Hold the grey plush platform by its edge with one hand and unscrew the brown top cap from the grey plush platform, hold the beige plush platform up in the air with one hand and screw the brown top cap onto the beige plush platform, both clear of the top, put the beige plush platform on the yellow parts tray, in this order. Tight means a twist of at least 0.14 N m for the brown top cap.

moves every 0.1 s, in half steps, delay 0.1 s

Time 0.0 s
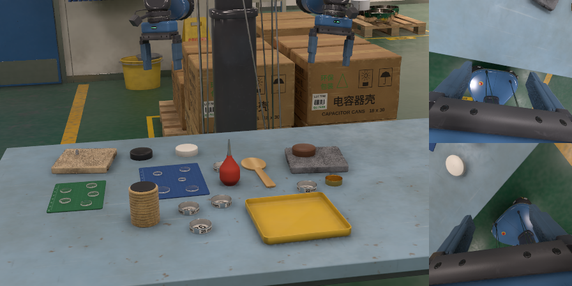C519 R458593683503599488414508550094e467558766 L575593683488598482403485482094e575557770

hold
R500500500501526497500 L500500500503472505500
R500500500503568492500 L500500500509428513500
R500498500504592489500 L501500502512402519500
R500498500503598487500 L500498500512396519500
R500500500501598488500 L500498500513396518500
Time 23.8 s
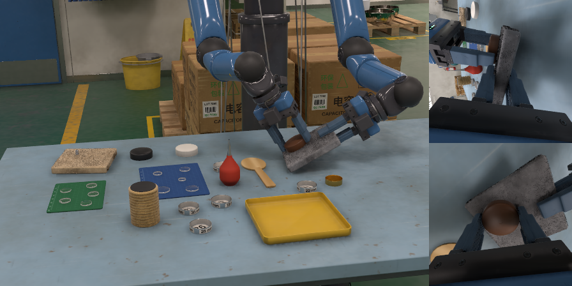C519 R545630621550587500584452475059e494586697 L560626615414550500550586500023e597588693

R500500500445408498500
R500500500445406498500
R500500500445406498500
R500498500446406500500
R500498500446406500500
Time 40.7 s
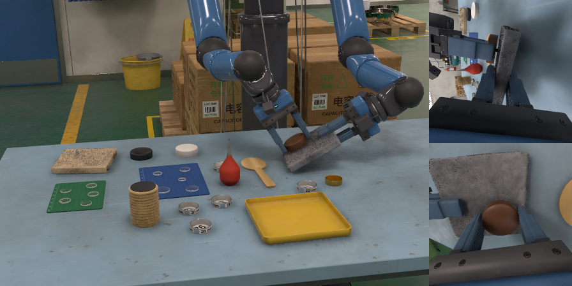C519 R545629620550587500414550487059e494586697 L560626615413550501550587500023e597588693

hold
hold
R500500500500500500510
hold
hold
hold
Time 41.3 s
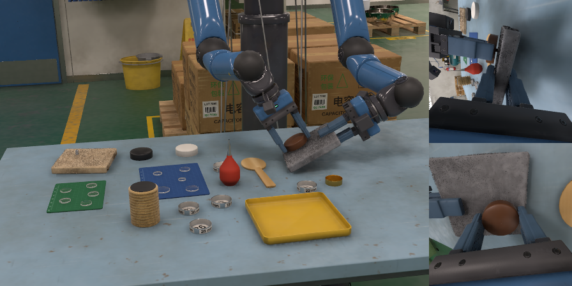C519 R545630620550587500414550487065e494586697 L560626615413550501550587500023e597588693

R500498500503508501500
R500498500522542500500
R501500502544576498500
R499500503553590498500
R500500500554594500500
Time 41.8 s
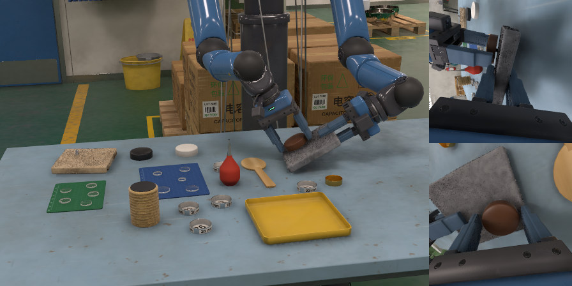C519 R545630620550586499418548532069e494586697 L560626615413550501550587500023e597588693

R500498500554594500500
R501498502555594499500
R500500500555594499500
R500500500555594499500
R500500500554594500500
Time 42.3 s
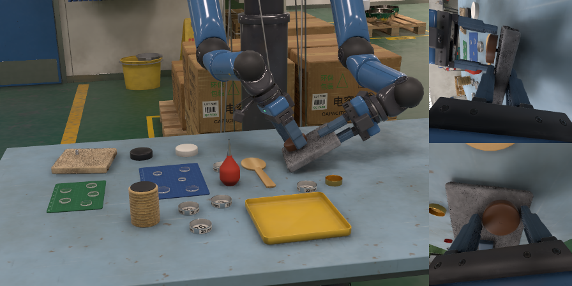C519 R545630620550587499474515595069e494586697 L560626615413550501550587500023e597588693

R500498500554594500500
R501498502553594498500
R501500502555594497500
R498500501555594499500
R500500500554594500500
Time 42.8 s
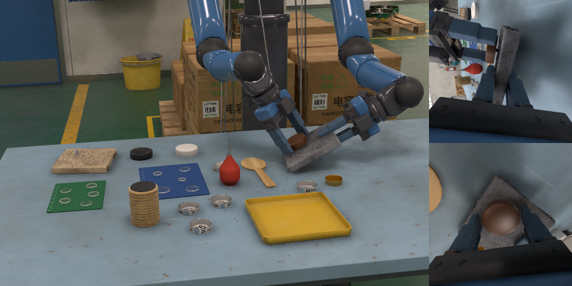C519 R545630620550586499565463566069e494586697 L560626615413550501550587500023e597588693

R500500500554594500500
R501500502555594499500
R500498500555594497500
R500498500553594498500
R498500501554594500500
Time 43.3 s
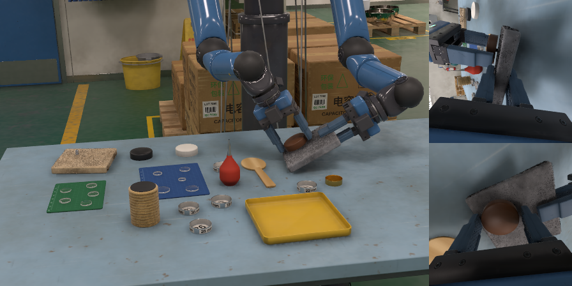C519 R545630620550587499584451478069e494586697 L560626615413550501550587500023e597588693

R501500502555594499500
R501500502555594499500
R500498500554594500500
R500498500554594500500
R500498500553594498500
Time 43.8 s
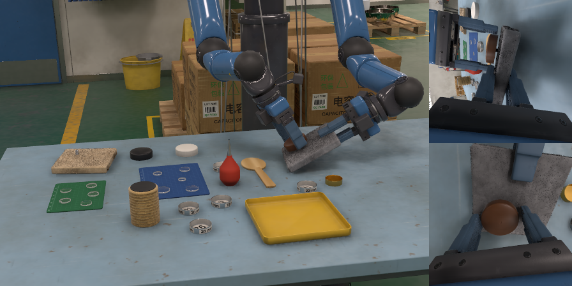C519 R545630620550587499517490402069e494586697 L560626615413550501550587500023e597588693

R500500500553594498500
R500500500554594500500
R501500502555594499500
R501500502551588499500
R498500501531554500500
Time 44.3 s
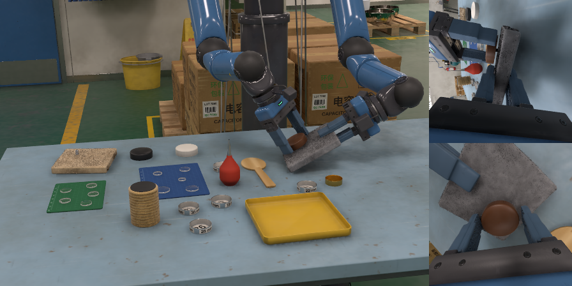C519 R545630620550587500435537433069e494586697 L560626615413550501550587500023e597588693

hold
R500498500500502500500
R500498500500500500460
R501500502500500500460
R500500500500500500460
hold
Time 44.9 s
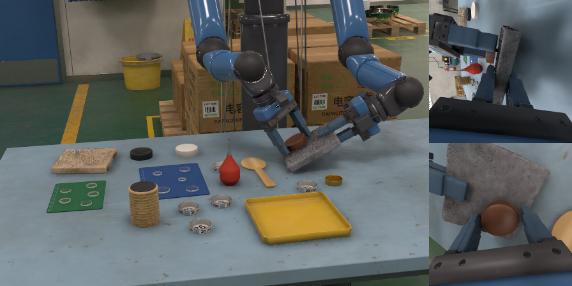C519 R545630620550587500426542448069e494586697 L560626615413550501550587500023e597588693

R500498500500500500460
R498498501500500500490
R498498501496494500490
R498498501476460501490
R500498500455424500500
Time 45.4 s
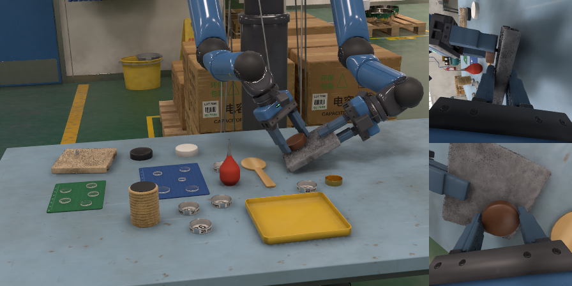C519 R545630620550587499429540442059e494586697 L560626615413550501550587500023e597588693

R500498500446408500500
R500498500446406500500
R498498501445406501500
R498498501445406501500
R498498501445406501500
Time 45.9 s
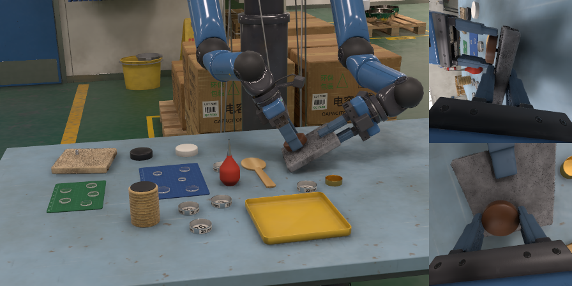C519 R545630620550587500496502400059e494586697 L560626615413550500550587500023e597588693

R500498500446406500500
R500498500445406501500
R500498500445406501500
R500498500445406501500
R499498498445406501500
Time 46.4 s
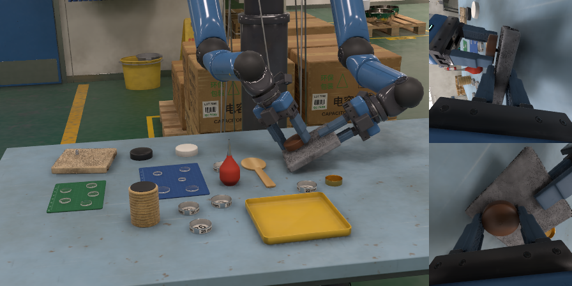C519 R545630620550587500578455456059e494586697 L560626615413550500550587500023e597588693

R497498499445408501500
R498498501445408501500
R500498500445406501500
R500498500446406500500
R500498500445406501500
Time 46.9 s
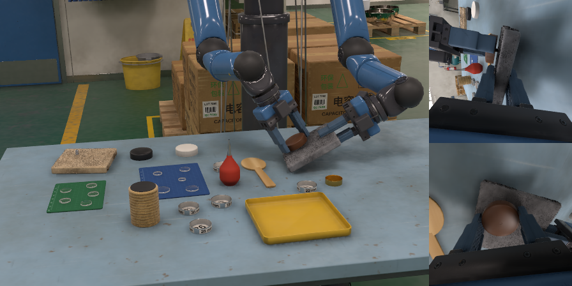C519 R545630620550587500577456546059e494586697 L560626615413550500550587500023e597588693

R500498500445406501500
R500498500445406501500
R500498500445406501500
R500498500445406501500
R500498500445408501500
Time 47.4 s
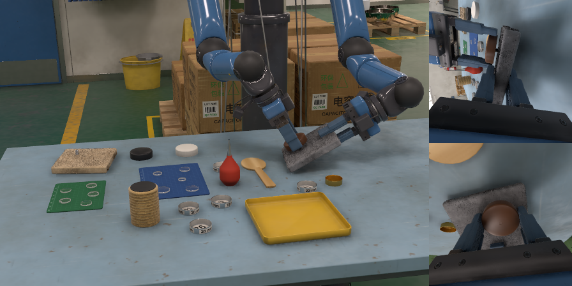C519 R545630620550587500494503600059e494586697 L560626615413550500550587500023e597588693

R500498500445406501500
R500498500445406501500
R500498500446408500500
R498498501445406501500
R498498501444406499500
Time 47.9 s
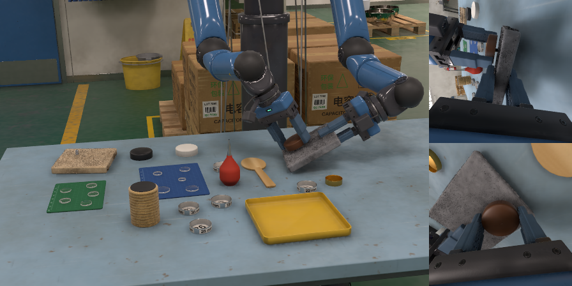C519 R545630620550587500427542554059e494586697 L560626615413550500550587500023e597588693

R500498500448412499500
R500498500469446500500
hold
hold
hold
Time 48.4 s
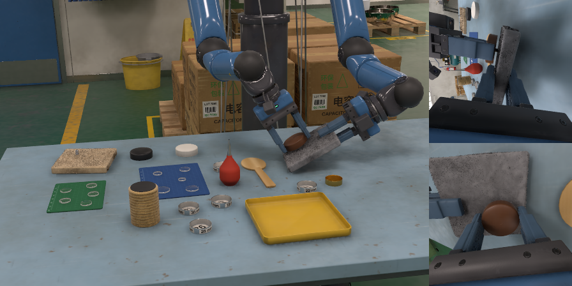C519 R545630620550587500414549487059e494586697 L560626615413550501550587500023e597588693

R498498501499500498510
hold
hold
hold
hold
hold
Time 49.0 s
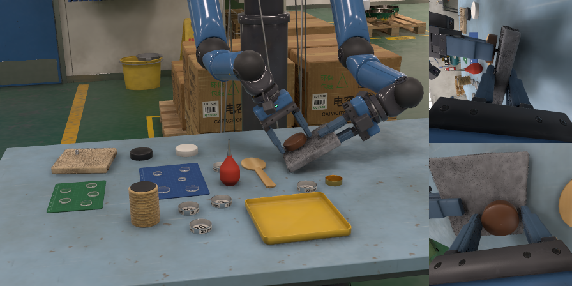C519 R545629620550587500414550487069e494586697 L560626615413550501550587500023e597588693

R501500502512522501500
R501500502534560501500
R501500502549586500500
R500500500555594499500
R500500500555594497500
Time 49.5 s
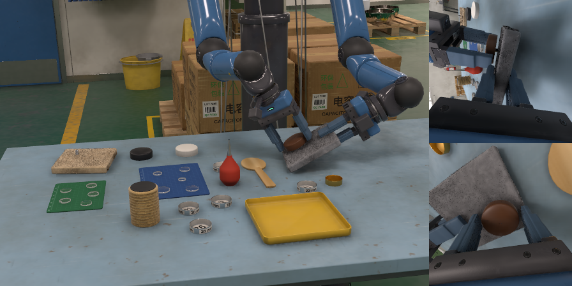C519 R545630620550587499421545542069e494586697 L560626615413550501550587500023e597588693

R500498500553594498500
R500498500554594500500
R501500502555594499500
R501500502555594499500
R500498500554594500500
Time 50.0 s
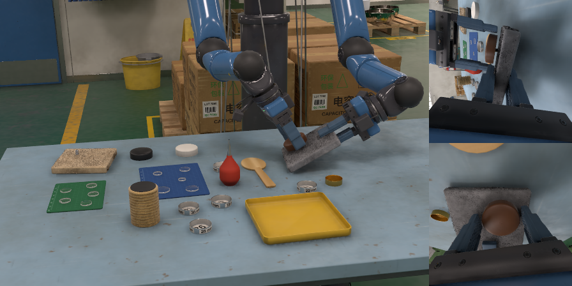C519 R545630620550586499492505600069e494586697 L560626615413550501550587500023e597588693

R500498500554594500500
R501500502555594499500
R499500503555594499500
R500498500554594500500
R500498500553594498500
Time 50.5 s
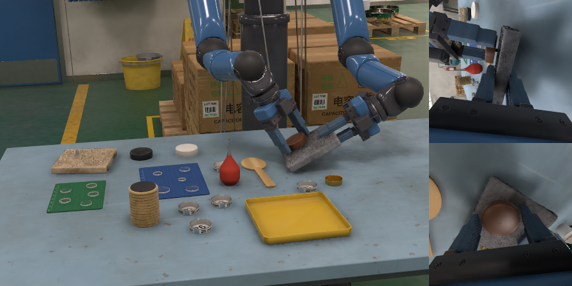C519 R545629620550587499571460558069e494586697 L560626615413550501550587500023e597588693

R500500500553594498500
R498500501555594499500
R500498500555592499500
R500498500553594498500
R501500502554594500500
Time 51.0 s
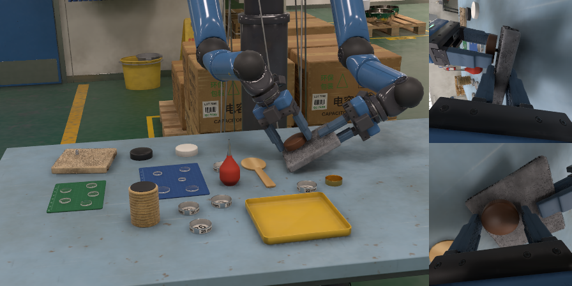C519 R545629620550587500582453468069e494586697 L560626615413550501550587500023e597588693

R501500502555594499500
R500498500555594497500
R500498500553594498500
R500500500554594500500
R498500501554594500500
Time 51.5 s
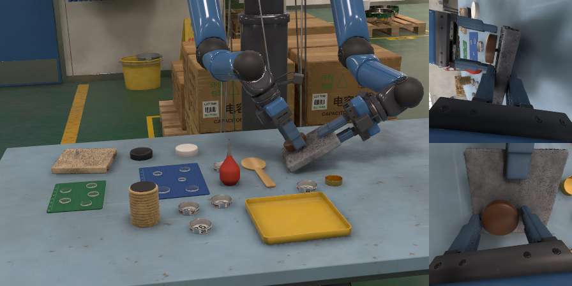C519 R545629620550586499508494400069e494586697 L560626615413550501550587500023e597588693

R498498501554594500500
R501500502555594499500
R501500502555594497500
R500498500542572499500
R500498500520534499500
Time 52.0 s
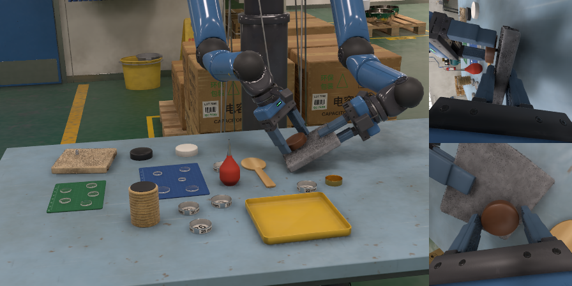C519 R545630620550586499431540440069e494586697 L560626615413550501550587500023e597588693

hold
hold
R500500500498500501460
R500500500498500501460
R501500502500500500460
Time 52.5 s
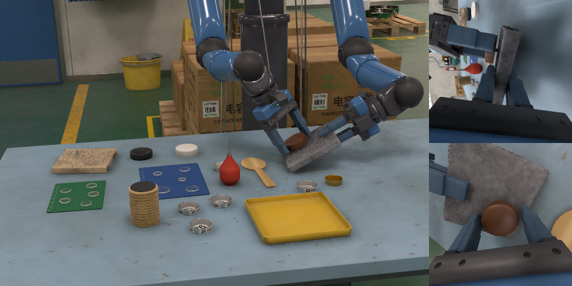C519 R545630620550586499426542448069e494586697 L560626615413550501550587500023e597588693

hold
R498500501500500500460
R498500501500500500490
R498500501487478502490
R498498501465440502490
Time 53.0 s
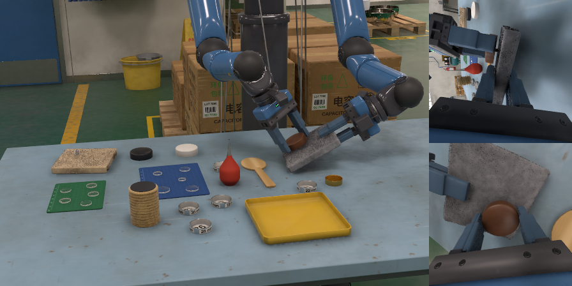C519 R545629620550586499426543448059e494586698 L560626615413550501550587500023e597588693

R498500501451414500500
R500500500447406502500
R500500500445406503500
R498500501445406501500
R498500501445406501500
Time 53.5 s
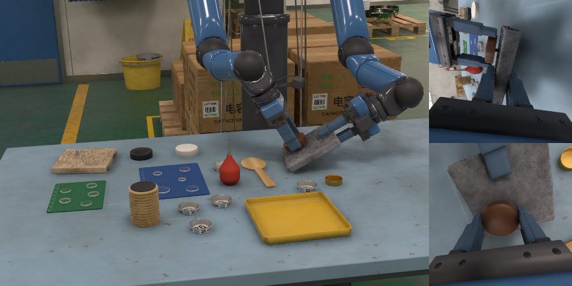C519 R545629620550586500496502400059e494586697 L560626615413550501550587500023e597588693

R499500498445406501500
R499500498445408501500
R499500498445408501500
R499500498443406502500
R499500498443406502500
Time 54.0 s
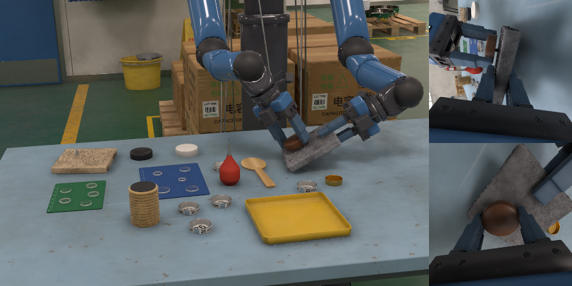C519 R545629621550586500573458446059e494586697 L560626615413550500550587500023e597588693

R499498498445408501500
R499498498445408501500
R499498498445406501500
R500498500445406501500
R500498500445406501500
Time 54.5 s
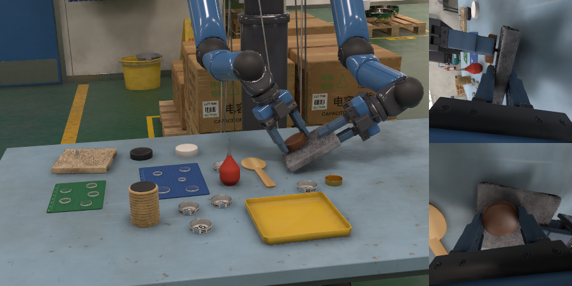C519 R545629620550587500577456546059e494586697 L560626615413550500550587500023e597588693

R500498500445406501500
R500498500445406501500
R500498500444406499500
R500498500444406499500
R500498500445408501500
